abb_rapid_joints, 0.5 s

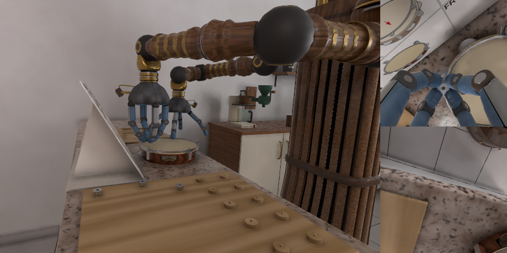R joints 77 87 -100 132 81 -83 -7, 497 -342 909, 2 3 -100, 45 89 4, 195, tips 0 -137 159, 138 0 162, 0 139 161, -138 0 162. L joints 14 85 -86 86 84 -93 168, 697 -69 965, -1 0 -100, 12 -99 0, 14, tips 0 17 179, 17 0 179, 0 -17 179, -17 0 178. Torso joints 293. Base. Camera 864 655 1121, -39 -91 -16, -92 39 3
T_ROB_R: MoveAbsJ [76.6,86.9,-99.9,131.6,81.1,-82.6,-7.3], vmax, fine, tool0;
T_ROB_R: g_MoveTo 195.4;
T_ROB_R: Set_thumb [0.0,-137.1,158.9];
T_ROB_R: Set_index [138.2,-0.1,162.0];
T_ROB_R: Set_middle [-0.1,138.5,161.3];
T_ROB_R: Set_ring [-137.9,0.1,161.8];
T_ROB_L: MoveAbsJ [14.2,84.5,-86.2,85.7,84.4,-93.3,168.1], vmax, fine, tool0;
T_ROB_L: g_MoveTo 14.0;
T_ROB_L: Set_thumb [0.0,16.6,178.7];
T_ROB_L: Set_index [16.9,0.5,178.6];
T_ROB_L: Set_middle [0.2,-17.0,178.8];
T_ROB_L: Set_ring [-16.8,0.0,178.5];
Set_torso [292.5];
Set_base [0.0,0.0,0.0];

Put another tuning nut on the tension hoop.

T_ROB_R: MoveAbsJ [75.1,87.4,-100.5,131.2,81.0,-83.8,-6.2], vmax, fine, tool0;
T_ROB_R: Set_thumb [0.0,-137.7,158.8];
T_ROB_R: Set_index [138.5,-0.1,161.7];
T_ROB_R: Set_middle [0.0,128.7,167.2];
T_ROB_R: Set_ring [-138.5,0.1,162.2];
T_ROB_L: MoveAbsJ [14.3,83.8,-87.7,85.5,83.7,-91.8,168.0], vmax, fine, tool0;
T_ROB_L: g_MoveTo 0.0;
T_ROB_L: Set_thumb [0.0,10.8,175.5];
T_ROB_L: Set_index [7.9,0.2,174.0];
T_ROB_L: Set_middle [0.2,-7.5,174.2];
T_ROB_L: Set_ring [-8.7,0.5,174.1];
